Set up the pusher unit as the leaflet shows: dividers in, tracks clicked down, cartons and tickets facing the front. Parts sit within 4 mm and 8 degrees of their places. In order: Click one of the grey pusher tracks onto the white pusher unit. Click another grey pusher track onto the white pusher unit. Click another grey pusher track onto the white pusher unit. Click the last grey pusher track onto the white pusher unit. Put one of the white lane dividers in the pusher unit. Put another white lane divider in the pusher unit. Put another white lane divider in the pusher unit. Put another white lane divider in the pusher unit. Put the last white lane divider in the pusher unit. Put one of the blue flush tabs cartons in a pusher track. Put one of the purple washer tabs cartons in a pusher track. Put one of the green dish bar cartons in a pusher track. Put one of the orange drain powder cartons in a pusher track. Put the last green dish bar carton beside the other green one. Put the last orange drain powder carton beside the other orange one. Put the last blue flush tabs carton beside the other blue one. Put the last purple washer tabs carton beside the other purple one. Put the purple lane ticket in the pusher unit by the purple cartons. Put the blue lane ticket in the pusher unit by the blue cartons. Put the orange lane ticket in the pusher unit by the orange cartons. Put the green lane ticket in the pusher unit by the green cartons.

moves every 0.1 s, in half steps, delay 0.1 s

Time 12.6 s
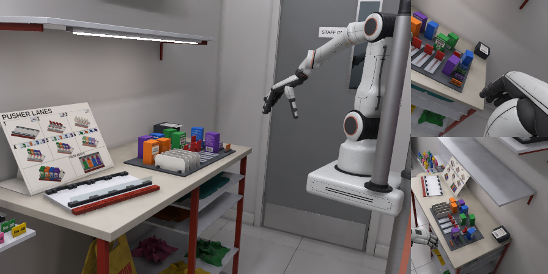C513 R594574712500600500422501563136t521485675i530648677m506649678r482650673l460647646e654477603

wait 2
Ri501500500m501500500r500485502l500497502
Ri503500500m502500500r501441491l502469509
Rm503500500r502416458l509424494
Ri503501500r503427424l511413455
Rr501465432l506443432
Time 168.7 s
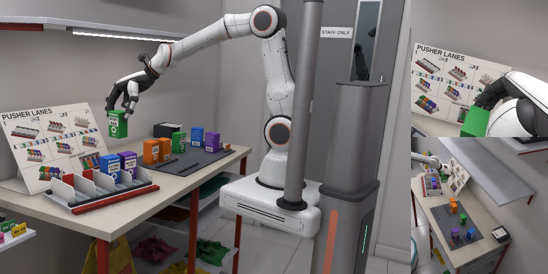C513 R419569613480592467414500552053t522528677i534603678m509603678r485561580l469559572e548480573

R449508377496438501500
R447514373496434501500
R447520373496430501500
R449526375496426501500
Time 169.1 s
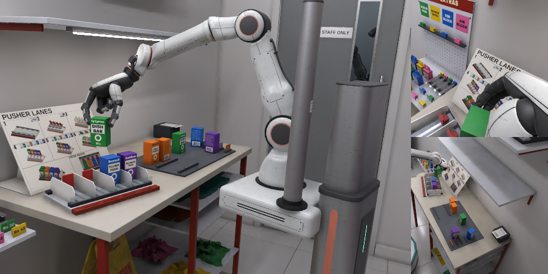C513 R407572582500592461400501501053t522528677i534603678m509603678r485561580l469559572e530487575

R454534387496426501500
R460538402496428501500
R468546419494432499500
R476554437494438499500
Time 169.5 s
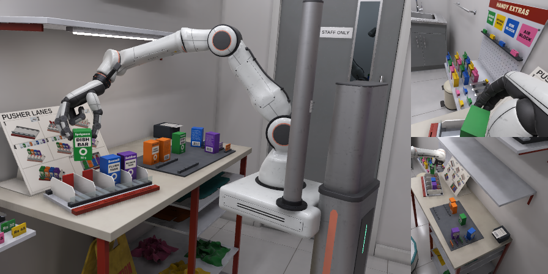C513 R400578561519592466411501455053t522528677i534603678m509603678r485561580l469559572e513499576

R487552462496454500500
R494540483496470501500
R500520496496486501500
hold
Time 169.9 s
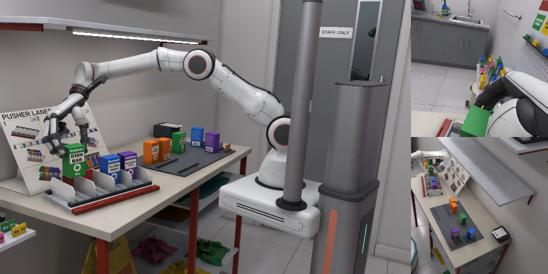C513 R396589552531591473433501426053t522529677i534603678m509603678r485561580l469559572e496517577

hold
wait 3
R504496500
hold
R504496502
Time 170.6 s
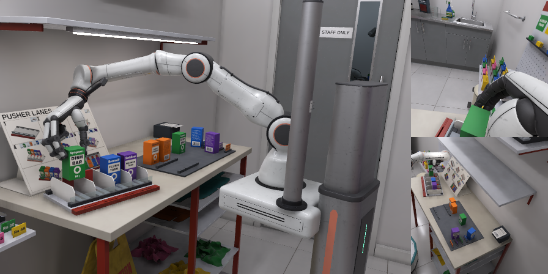C513 R396590552531591473434500425053t522528677i534603678m509603678r485561580l469559572e495519577

hold
hold
R498520502502498498500
R494544503
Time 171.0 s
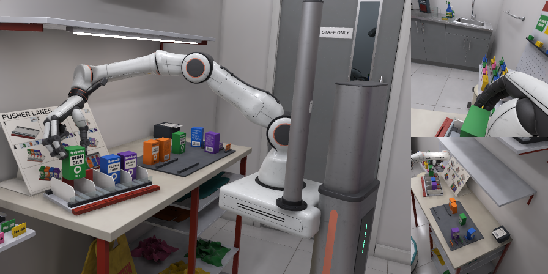C513 R396590553531591473434500425053t522528677i534603678m509603678r485561580l469559572e495519577

R491558505
R495552505
R501538504
R504524500
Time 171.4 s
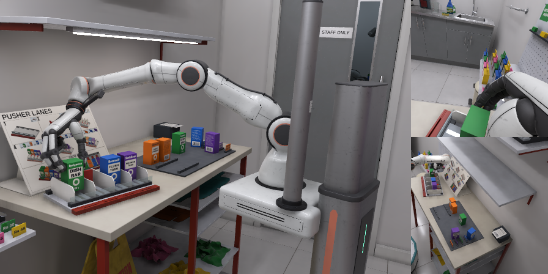C513 R395602554532591474435501424053t522529677i534603678m509603678r485561580l469559572e492525578

hold
R502500500
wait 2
Rt500508499i500496499m499496499
R502502500t500503500i500499500m500499500
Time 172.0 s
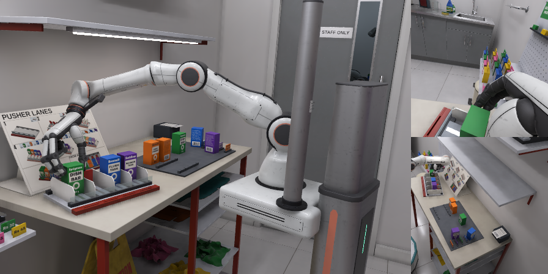C513 R395604554532591474435501424053t523528677i534603678m509602678r485561580l469559572e491526578

Rt500499500i500501500m500501500
R504498500t500499500i500502500m500502500
Rt500499500i500502500m500502500
R502492498t500498500i500503500m500503500
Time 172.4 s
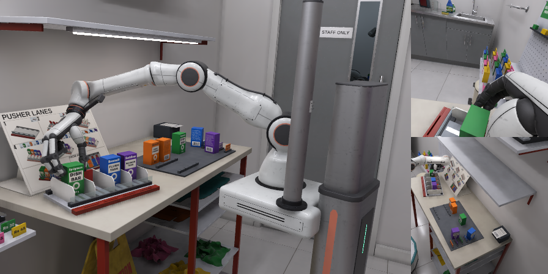C513 R395605554532591474435501424057t523526677i534604678m509604678r485561580l469559572e491526578

R502482498t500496500i500504500m500504500
R504470500m500503500
R504456500m500502500r500500501l500500501
R504444500t499501500m500501500r501498506l499499502
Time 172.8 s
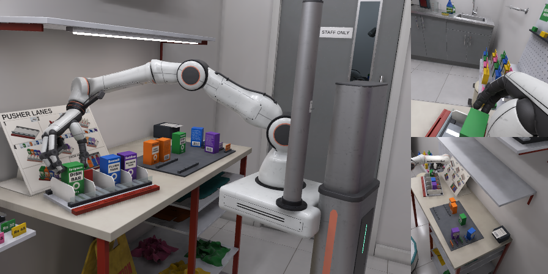C513 R395601554532591474435501424064t523523677i534608678m509608678r485561580l469559572e492525578

R504442502r501498505l500497507
R509450511r501498509l500498505
R524460535500506500500t499501500r500499507l501498507
R538466563502516502500r499499507l501500504
